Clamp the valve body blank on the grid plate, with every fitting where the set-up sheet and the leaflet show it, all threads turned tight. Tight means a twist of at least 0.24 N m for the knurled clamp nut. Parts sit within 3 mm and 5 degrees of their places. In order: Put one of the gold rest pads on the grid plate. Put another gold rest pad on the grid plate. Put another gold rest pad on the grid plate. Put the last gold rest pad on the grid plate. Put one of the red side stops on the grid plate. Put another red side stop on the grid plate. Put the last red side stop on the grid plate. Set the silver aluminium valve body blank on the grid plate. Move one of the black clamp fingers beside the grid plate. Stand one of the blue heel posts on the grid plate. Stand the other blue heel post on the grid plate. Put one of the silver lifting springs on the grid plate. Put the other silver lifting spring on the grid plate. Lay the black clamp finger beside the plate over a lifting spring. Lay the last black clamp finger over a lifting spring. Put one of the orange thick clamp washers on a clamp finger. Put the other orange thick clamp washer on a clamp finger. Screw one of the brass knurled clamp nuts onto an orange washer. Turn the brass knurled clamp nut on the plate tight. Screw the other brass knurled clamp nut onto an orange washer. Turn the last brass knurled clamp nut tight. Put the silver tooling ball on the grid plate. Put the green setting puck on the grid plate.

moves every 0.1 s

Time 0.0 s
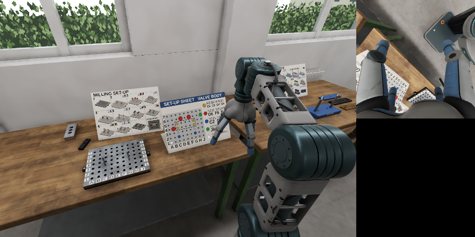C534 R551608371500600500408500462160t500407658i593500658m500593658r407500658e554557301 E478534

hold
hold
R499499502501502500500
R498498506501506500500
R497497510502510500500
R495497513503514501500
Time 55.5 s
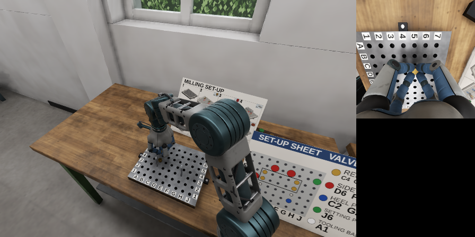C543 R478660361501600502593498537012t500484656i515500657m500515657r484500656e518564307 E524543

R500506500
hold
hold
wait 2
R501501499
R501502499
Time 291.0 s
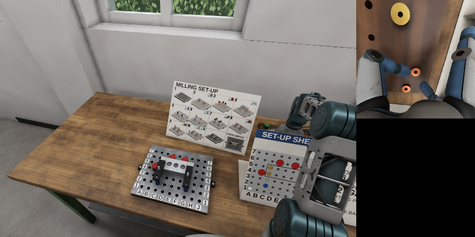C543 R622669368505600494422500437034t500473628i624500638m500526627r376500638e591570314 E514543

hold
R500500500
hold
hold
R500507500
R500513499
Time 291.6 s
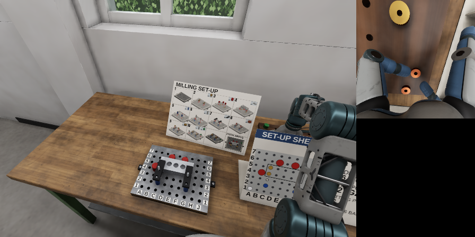C543 R622671368505600494422500437034t500473628i624500638m500526627r376500638e592571315 E514543

R501512500
R500507500
R500503500
hold
hold
Rt500505500m500495500
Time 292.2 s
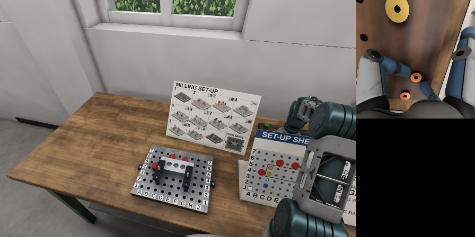C543 R622673368505600494422500437034t500474628i624500638m500526627r376500638e592572316 E514543

hold
Rt500505500m500495500
Rt500505500m500495500
Rt500505500m500495500
Rt500505500m500495500
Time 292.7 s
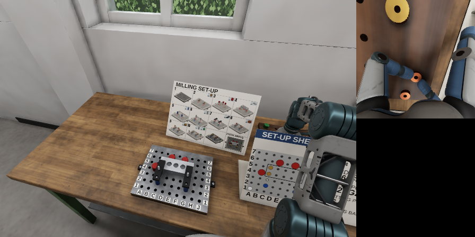C543 R622673368505600494422500437017t500482628i624500638m500518628r376500638e592572316 E514543

Rt500505500m500495500
Rt500500499m500499499
Rt500501498i498500502m500497497r503500503
Ri496500504r507500506
Rt500502499i494500505m500497498
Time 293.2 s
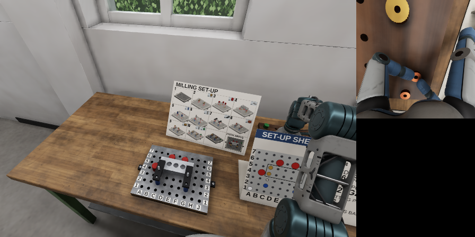C543 R622673368505600494422500437014t500484627i622500640m500516627r380500642e592572316 E514543

Ri495500504r506500505
Ri496500504r506500505
Ri494500504r506500504
Ri495500504r503500502
R500500500
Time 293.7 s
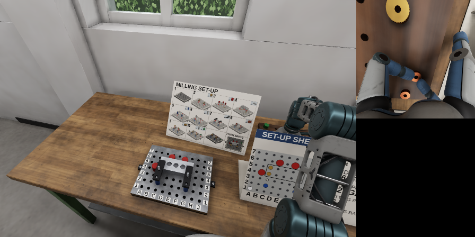C543 R622673368505600494422500437014t500484627i614500647m500516627r386500646e592572316 E514543

R500493499i496500503r504500503
R500483499i499500501r505500503
R501471499502498501500
R501461499503494502500t500503498i499500500m500496497r505500503
R501453498505491502500i499500500m500495497r507500504
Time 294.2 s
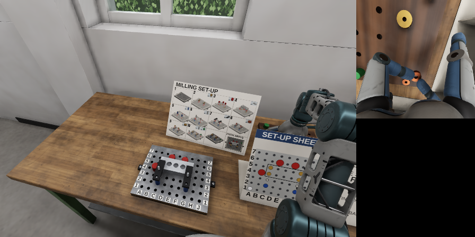C543 R622659368504600498426501433013t500484627i611500649m500516627r392500650e591567311 E514543

R500447498507488503500i497500502m500495496r507500504e501485469
R496445499509487504500i493500505r507500504
R492446500509487504500i493500504r506500503
R483451504509488503500i497500502
R474457506508490503500
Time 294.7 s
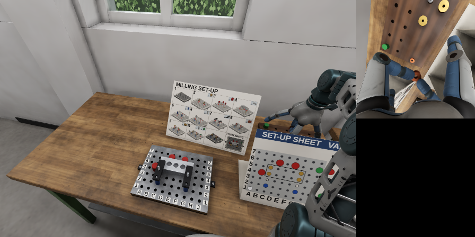C543 R617631369498599514443511419013t500484627i605500652m500516627r401500655e590560295 E514543

R464467509506494503500i498500501r502500501
R455476512504498503500i499500501
R448486513502500502500
R446493512501502502500
R445499511499504502500i503500498
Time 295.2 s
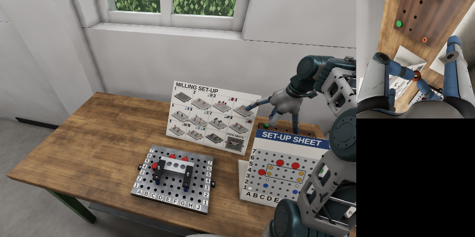C543 R592622375494598520443513419013t500484627i605500653m500516627r402500656e581557292 E514543

R444502509498505502500i505500497
R443504506496505501500
R444505502496505500500
R444506499495505500500
R444505496494505499500
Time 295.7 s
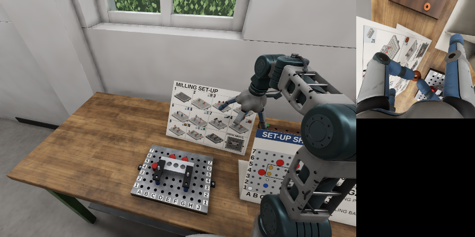C543 R561624376495599513435507424013t500484627i609500650m500516627r402500656e569556295 E514543

R445506492494504499500
R445506488494504498500
R447506484493503498500
R448507482493502498500
R449508480494502498500
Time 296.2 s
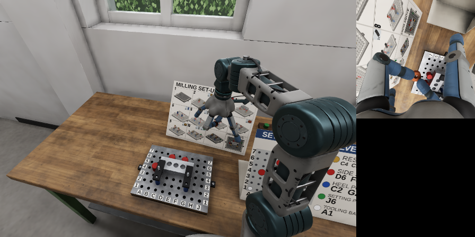C543 R533628368499600501431501428013t500484627i609500650m500516627r403500656e556555299 E514543

R449508478495502498500
R450509476495501499500
R451510474496501499500
R453511473497500498500
R453512472
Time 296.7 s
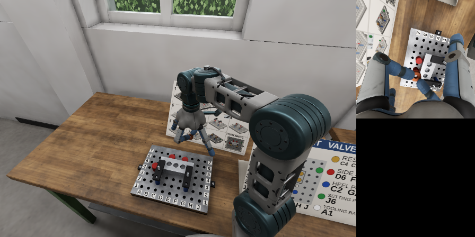C543 R506633354503600495429499429013t500484627i609500650m500516627r403500656e545555299 E514543

R454513471498499499500
R456514470
R458515471499499499500
R462516473500499499500
R468515477501499500500
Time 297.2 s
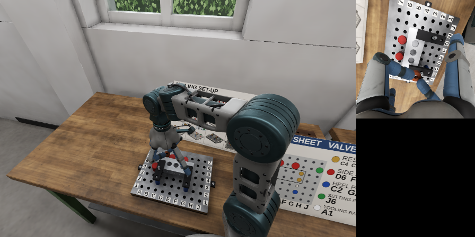C543 R484642339506600494430500428013t500484627i609500650m500516627r403500656e534556298 E514543

R475515481501499500500
R483515487
R489514492
R496512496
R500511499
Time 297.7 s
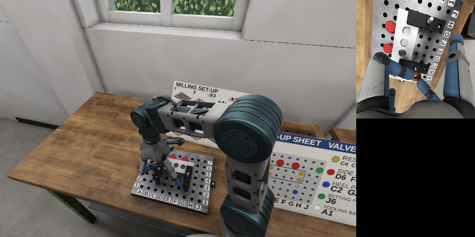C543 R477648334506600495431500428013t500484627i609500650m500516627r403500656e528556298 E514543

R500506500
hold
hold
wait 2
R500501500
R500502500
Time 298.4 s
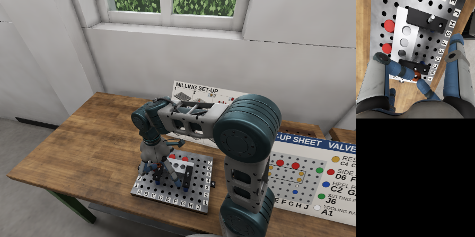C543 R477650334506600495431500428013t500484627i609500650m500516627r403500656e527556299 E514543

R500504500
R501504500
R501504500
R500505500
R500505500
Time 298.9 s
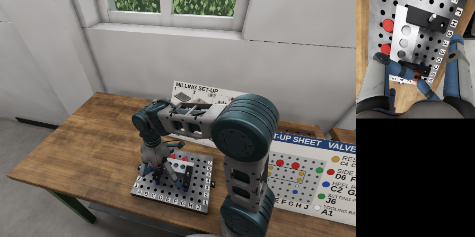C543 R477652334506600495431500428013t500484627i609500650m500516627r403500656e527557299 E514543

R500505500
R500504500
R500504500
R500505500
R501505500
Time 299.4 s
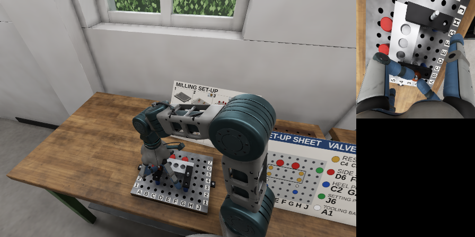C543 R477655334506600495431500428013t500484627i609500650m500516627r403500656e526557300 E514543

R501505500
R500504500
R500504500
R500505500
hold
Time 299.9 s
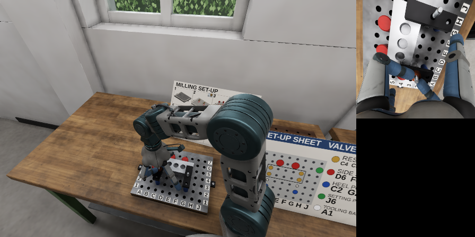C543 R477658334506600495431500428013t500484628i609500650m500516627r403500656e525558301 E514543

hold
hold
Rm500496497
Rt500501499m500499499
Rt500499500m500501500
Rt500496500m500503500
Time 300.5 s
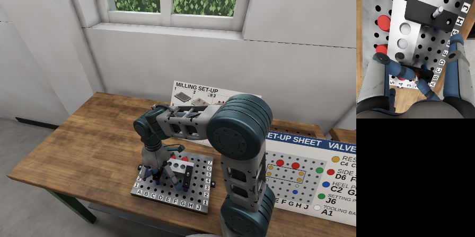C543 R477658334506600495431500428014t500484627i609500650m500516627r403500656e525558301 E514543

Rt500494500m500506500
Rt500494500i507500495m500506500r487500493
Rr485500491
Ri506500495r485500491
Ri506500495m500501500r486500490
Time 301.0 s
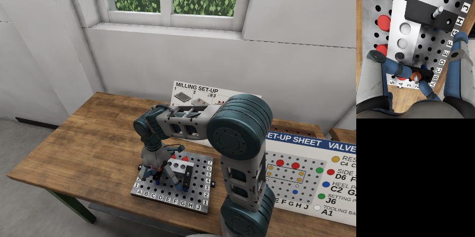C543 R477658334506600495431500428027t500477627i615500646m500523627r389500648e525558301 E514543

Ri506500495r489500492
R500499500i506500495r491500493
R500492500i505500495
R501485500
R503482501
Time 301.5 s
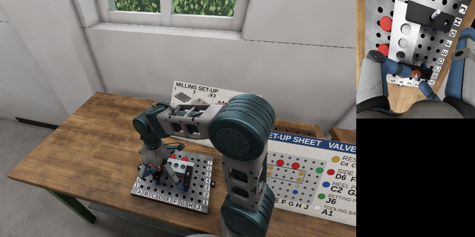C543 R477655334506600495431500428028t500477627i623500639m500523627r377500639e526557300 E514543

R505483504501499500500t500497500m500503500r499500499
R513483510502498500500
R522483516503498501500
R532483522504497502500
R540483527505497502500
